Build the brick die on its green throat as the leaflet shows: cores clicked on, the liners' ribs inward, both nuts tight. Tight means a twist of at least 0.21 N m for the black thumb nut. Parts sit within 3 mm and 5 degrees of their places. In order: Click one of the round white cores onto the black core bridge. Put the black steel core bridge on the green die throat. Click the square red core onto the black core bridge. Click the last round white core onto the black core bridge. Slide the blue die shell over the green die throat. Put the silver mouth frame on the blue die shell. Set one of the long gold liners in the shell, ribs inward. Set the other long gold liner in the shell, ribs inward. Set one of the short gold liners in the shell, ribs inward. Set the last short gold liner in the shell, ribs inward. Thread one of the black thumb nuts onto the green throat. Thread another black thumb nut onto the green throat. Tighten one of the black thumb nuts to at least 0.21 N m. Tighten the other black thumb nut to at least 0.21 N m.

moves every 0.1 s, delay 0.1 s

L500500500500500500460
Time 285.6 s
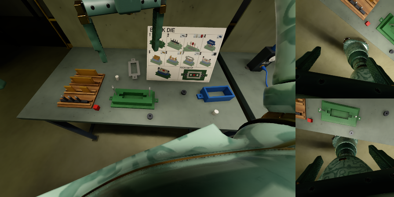C559 R488538302500600500594500535110e557499320 L404546278500600500593500536110e372507215

L501501500500502500460
L502502502500506500460
R501499499 L503505505500512500465
L504509508500519500500
L506514512500527500500
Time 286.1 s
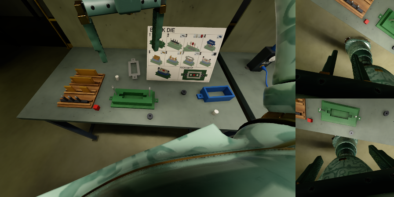C559 R488538302500600500594500535110e557499320 L405548280500600500597500523035e371508217

L508517515500535500500
R500500500 L509521518500542500500
L510524520501547499500
L511526521501549499500
L511527521501550500500
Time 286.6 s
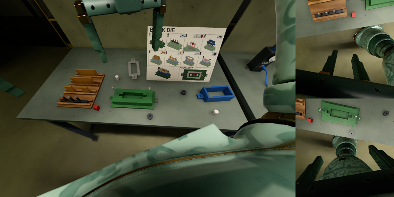C559 R488538302500600500594500535110e557499320 L409559289500600500586500450035e371515228

L511526520501548500500
L510524519501543500500
L508520516501536500500
L506516512501529500500
L504511508501521500500
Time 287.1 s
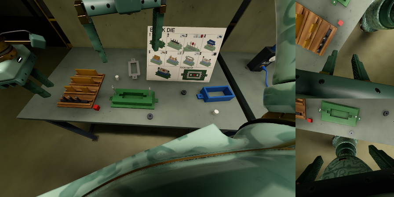C559 R488538302500600500594500535110e557499320 L414572300500600500524500403035e372528241

L502506505501513500500
L502503503500507500500
L501501501
hold
hold
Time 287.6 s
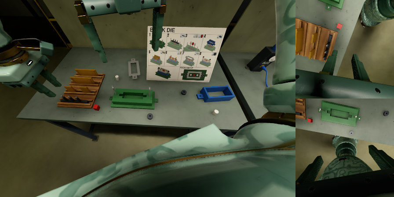C559 R488538302500600500594500535110e557499320 L415575302500600500506500400035e373532245

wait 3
L501499499
hold
L500499499
hold
hold
B501501500
B504505496
B508512491
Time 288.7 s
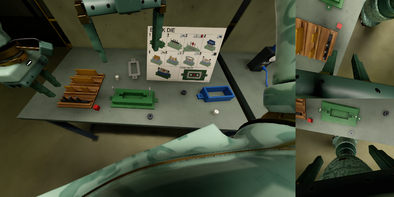C559 R488538302500600500594500535110e557499320 L415575302500600500506500400035e373532244

B514520486
B519526482
B521530480
B521531479
B521529480
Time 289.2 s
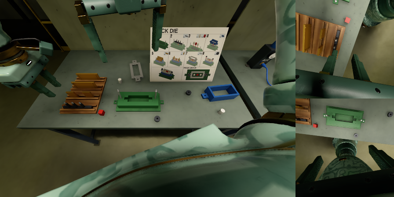C559 R488538302500600500594500535110e559499320 L415575302500600500506500400035e375532243

B518525483
B513519487
B508511492
hold
hold
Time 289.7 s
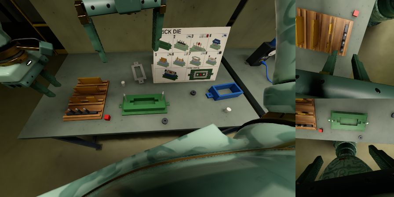C559 R489538302500600500594500535110e558499320 L415575302500600500506500400035e374532244

hold
hold
hold
hold
hold
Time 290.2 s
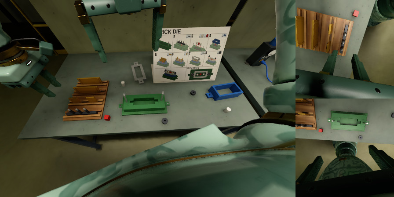C559 R488538302500600500594500535110e557499320 L415575302500600500506500400035e373532244

R500501500 L500501500
R500507500e500504500 L500507500e499504501
R500515500e501511501 L500515500e498509501
R500521501e500518504 L500521500e497516502
R500525501499500500500e499521506 L500525501e496520503
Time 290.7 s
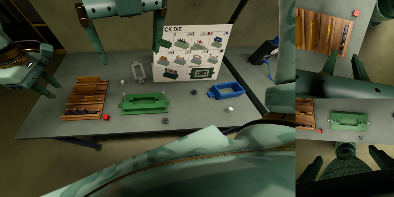C559 R489538300500600500594500535110e558497319 L416575300500600500506500400035e373529243

R500526501e499522506 L499526500499500500500e496521503
R500523500e498521506 L500524499e496520503
R500519499e498520506 L500520500e496519503
R500519499e498520506 L500519500e496518503
R501521499e498520506 L500520499e496519503
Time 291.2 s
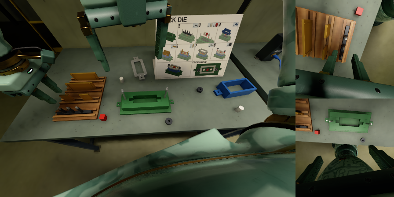C559 R490540296500600499594501535110e559497318 L417577296500600499506499400035e373529240

R501520499e498520506 L500519499e496519503
R500517499e497519506 L501518499e496518503
R500513498e497516505 L501513499501500500500e496515502
R501507498501500500500e498509502 L501506499e497508501
R501501498
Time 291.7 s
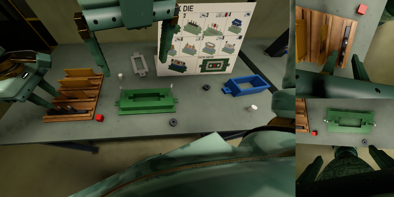C559 R492538291500600499594500535110e560496316 L419575291500600500506500400035e373527237

R501499498 L501499498
hold
hold
R501501501500500500460
R505502502500502500460 L500500500
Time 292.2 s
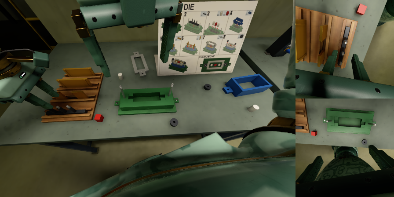C559 R493537290500600500594500535110e560496316 L420574290500600500506500400035e372527236

R511504504500504500460 L500501500
R521508508500508500485 L500506500
R532513513500512500500 L500510499
R543517517500516500500 L500507499
R550519519500520500500
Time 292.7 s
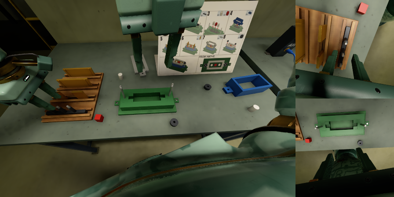C559 R504542295499600500598501521055e570500317 L419577290500600500506500400035e372528236

R554521518500521499500
R555522517500521499500
R556522515500522499500
R557523513500522499500
R557523509500521499500
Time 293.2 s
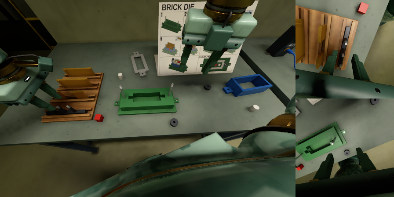C559 R534554306499600500598501480055e602514309 L419577290500600500506500400035e372529236

R557523506500520499500
R557523503500518499500
R557523500500516499500
R557523497500514498500
R557524494500511498500
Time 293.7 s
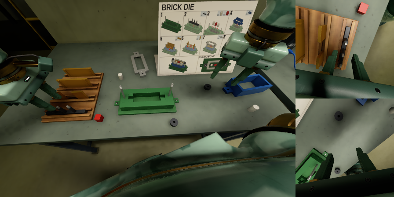C559 R565567308498600499586501448055e627535284 L419577290500600500506500400035e372529236

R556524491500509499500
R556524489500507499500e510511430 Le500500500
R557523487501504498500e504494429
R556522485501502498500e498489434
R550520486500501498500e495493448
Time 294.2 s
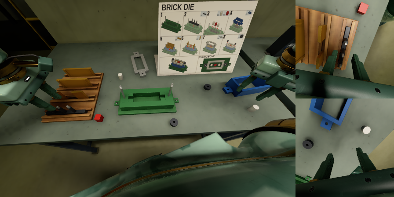C559 R596581303499600500578501437055e635545248 L419577290500600500506500400035e372529236

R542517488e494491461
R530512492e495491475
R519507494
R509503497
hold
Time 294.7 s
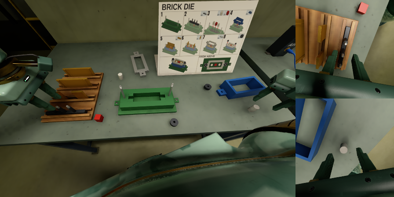C559 R613588298500600499578500437055e632541229 L419577290500600500506500400035e372529236

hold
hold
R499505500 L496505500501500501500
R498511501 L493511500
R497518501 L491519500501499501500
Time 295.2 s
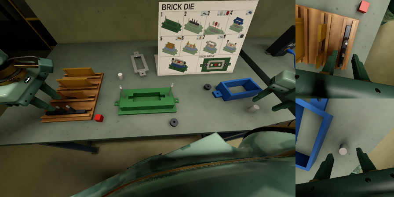C559 R613590298500600499578500437055e632541228 L418579290499600500506500400035e372529236

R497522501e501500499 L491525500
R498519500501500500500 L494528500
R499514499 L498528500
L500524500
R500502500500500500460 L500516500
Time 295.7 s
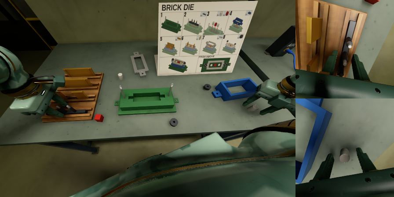C559 R612600299500600500578500437055e632542229 L415593290499600501507501400035e370538234

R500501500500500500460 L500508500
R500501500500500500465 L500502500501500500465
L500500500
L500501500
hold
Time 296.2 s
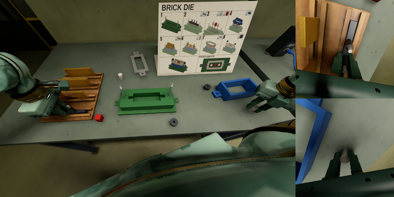C559 R612600299500600500577500437021e632543229 L415596291499600502507502400013e370540234

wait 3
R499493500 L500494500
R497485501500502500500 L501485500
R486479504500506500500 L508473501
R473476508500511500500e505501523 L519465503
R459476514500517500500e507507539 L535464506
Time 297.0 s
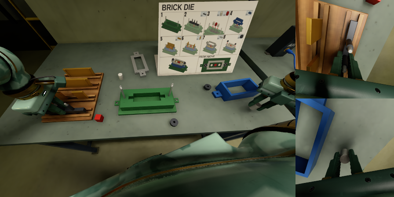C559 R609595300500600500575500434021e633541231 L416591291499600502507502400014e371537235

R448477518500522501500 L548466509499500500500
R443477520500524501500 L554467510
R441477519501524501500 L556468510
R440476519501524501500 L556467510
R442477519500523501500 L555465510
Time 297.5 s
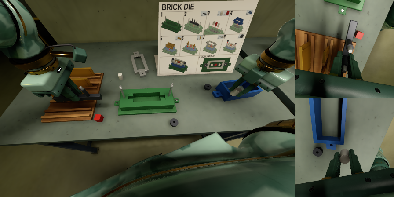C559 R581581308501600500543500410021e634541262 L441572296498600501507501400014e383521254

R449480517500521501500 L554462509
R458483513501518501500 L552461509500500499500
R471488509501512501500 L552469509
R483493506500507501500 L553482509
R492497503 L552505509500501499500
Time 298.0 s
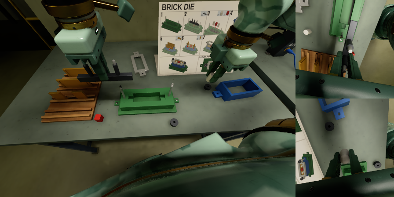C559 R556571316501600500509500400021e622533293 L470554302499600500507500400014e408504268

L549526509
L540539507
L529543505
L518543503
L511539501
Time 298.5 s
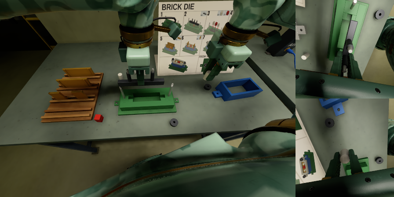C559 R554570317500600500507500400021e621533295 L493568306499600500506500400014e427512279

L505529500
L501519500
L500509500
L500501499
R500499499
